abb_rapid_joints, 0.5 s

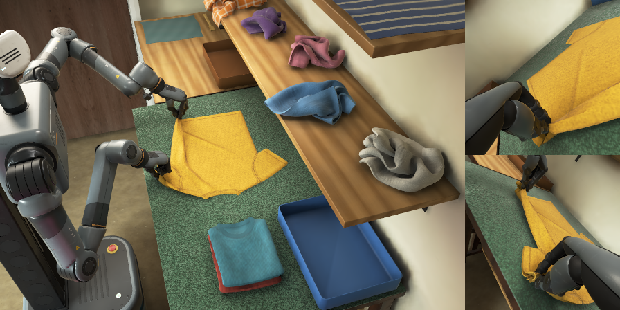R joints 4 21 -47 140 -1 -92 31, 396 -28 18, 2 2 -100, 91 41 3, 0, tips 16 40 124, 24 55 126, 6 44 75, -13 40 67. L joints 38 88 -53 134 44 -56 66, 528 231 57, 2 -1 -100, -100 10 -2, 0, tips 14 -42 124, 24 -50 125, 6 -52 125, -13 -47 121. Torso joints 508. Base. Camera 345 -1099 1070, 21 70 -68, 95 -30 -2
T_ROB_R: MoveAbsJ [4.1,21.4,-47.1,140.3,-1.0,-92.2,30.5], vmax, fine, tool0;
T_ROB_R: g_MoveTo 0.0;
T_ROB_R: Set_thumb [16.2,39.9,124.3];
T_ROB_R: Set_index [24.1,54.8,125.7];
T_ROB_R: Set_middle [5.6,43.7,75.2];
T_ROB_R: Set_ring [-13.1,40.3,66.7];
T_ROB_L: MoveAbsJ [38.4,88.0,-53.0,134.1,44.2,-55.9,66.2], vmax, fine, tool0;
T_ROB_L: g_MoveTo 0.0;
T_ROB_L: Set_thumb [14.4,-42.0,123.5];
T_ROB_L: Set_index [23.8,-50.5,124.9];
T_ROB_L: Set_middle [5.6,-51.9,125.0];
T_ROB_L: Set_ring [-12.6,-47.3,121.4];
Set_torso [508.4];
Set_base [0.0,0.0,0.0];

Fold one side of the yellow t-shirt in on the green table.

T_ROB_R: MoveAbsJ [5.4,20.6,-47.0,140.6,-1.1,-94.6,30.8], vmax, fine, tool0;
T_ROB_R: Set_thumb [17.7,53.1,119.7];
T_ROB_R: Set_index [23.1,39.7,120.8];
T_ROB_R: Set_middle [5.6,43.7,69.5];
T_ROB_R: Set_ring [-13.2,40.3,61.1];
T_ROB_L: Set_thumb [21.7,-76.2,105.5];
T_ROB_L: Set_index [21.9,-28.1,114.4];
T_ROB_L: Set_middle [5.6,-39.9,118.9];
T_ROB_L: Set_ring [-12.1,-47.3,121.4];
